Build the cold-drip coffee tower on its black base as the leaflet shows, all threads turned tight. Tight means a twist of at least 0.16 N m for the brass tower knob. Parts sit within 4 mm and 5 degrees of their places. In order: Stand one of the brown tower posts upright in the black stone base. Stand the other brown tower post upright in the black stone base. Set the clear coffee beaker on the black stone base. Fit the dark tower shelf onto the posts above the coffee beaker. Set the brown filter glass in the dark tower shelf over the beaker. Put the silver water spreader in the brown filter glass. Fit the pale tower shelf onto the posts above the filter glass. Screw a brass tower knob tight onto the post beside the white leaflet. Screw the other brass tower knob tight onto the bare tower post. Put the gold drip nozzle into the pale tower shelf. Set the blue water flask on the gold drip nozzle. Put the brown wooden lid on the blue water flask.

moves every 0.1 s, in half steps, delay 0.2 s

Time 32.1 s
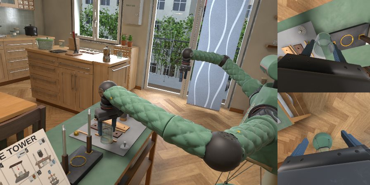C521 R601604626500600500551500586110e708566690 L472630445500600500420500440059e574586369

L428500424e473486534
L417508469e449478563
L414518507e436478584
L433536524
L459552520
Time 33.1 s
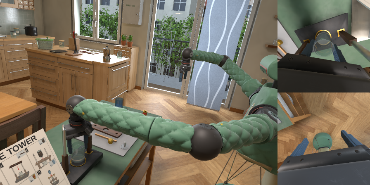C521 R600604625501600500551500586110e708566690 L445643427500600500420500440059e564586381

hold
hold
hold
L502502501
L502508501
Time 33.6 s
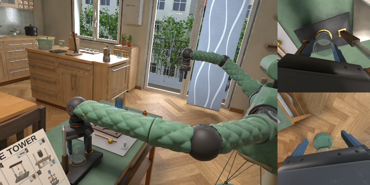C521 R601605626501600500551500586110e708566690 L445644428500600500420500440059e563587381

L501510503
L502508501
hold
hold
hold
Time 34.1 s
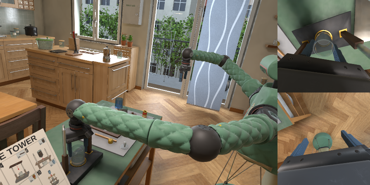C521 R600605626501600500551500586110e708566690 L444647428500600500420500440059e563588381

L504498502500500500515
hold
hold
hold
hold
hold
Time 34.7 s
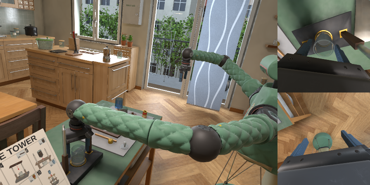C521 R601605626500600500551500586110e708566690 L445648428500600500420500440074e563588381

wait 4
L504470502
L504442502e490480519
L504412502e491468522
L506396502e490466524
L511386505e491468522
L521390513500496500500e495468517
